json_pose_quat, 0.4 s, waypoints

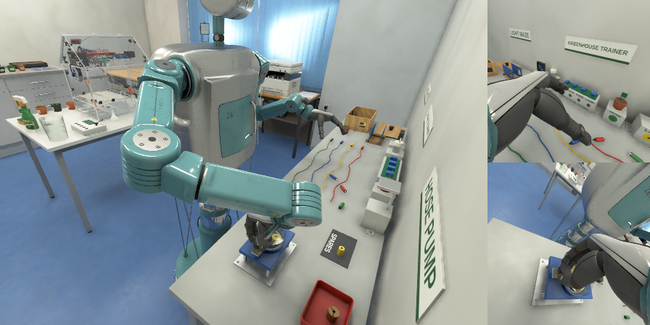R 393 -285 111, 0 -1 -100, -88 48 -1, 20, tips 15 29 124, 24 64 125, 7 64 125. L 396 343 202, 66 -40 -63, -59 -80 -11, 96, tips 15 12 123, 21 -106 124, 4 -106 125. Base. Camera 572 -658 575, -46 74 -49, 83 55 4
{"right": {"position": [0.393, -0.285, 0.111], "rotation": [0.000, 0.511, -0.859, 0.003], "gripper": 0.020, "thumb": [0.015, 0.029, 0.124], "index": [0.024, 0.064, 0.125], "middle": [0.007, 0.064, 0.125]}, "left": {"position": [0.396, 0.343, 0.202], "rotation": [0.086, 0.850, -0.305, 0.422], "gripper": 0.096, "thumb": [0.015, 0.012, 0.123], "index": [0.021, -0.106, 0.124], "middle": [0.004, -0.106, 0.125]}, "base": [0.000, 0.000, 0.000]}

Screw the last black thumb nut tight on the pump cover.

{"right": {"position": [0.392, -0.287, 0.110], "rotation": [-0.001, 0.087, -0.996, 0.001], "gripper": 0.005, "thumb": [0.018, 0.046, 0.119], "index": [0.023, 0.056, 0.123], "middle": [0.006, 0.056, 0.122]}}
